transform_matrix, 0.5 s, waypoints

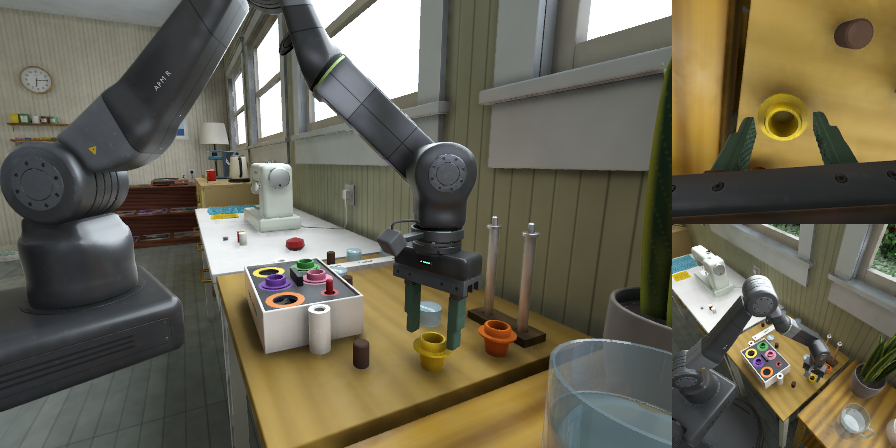R 414 -422 56, 0 0 -100, 1 100 0, 55. Base. Camera 13 -668 298, 65 73 -19, 74 -67 -1
matrix: -1.000 0.014 -0.002 0.414 0.014 1.000 0.003 -0.422 0.002 0.003 -1.000 0.056; gripper: 0.055
base: 0.000 0.000 0.000

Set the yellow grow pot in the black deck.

matrix: -1.000 0.014 -0.001 0.414 0.014 1.000 0.003 -0.422 0.001 0.003 -1.000 0.047; gripper: 0.033
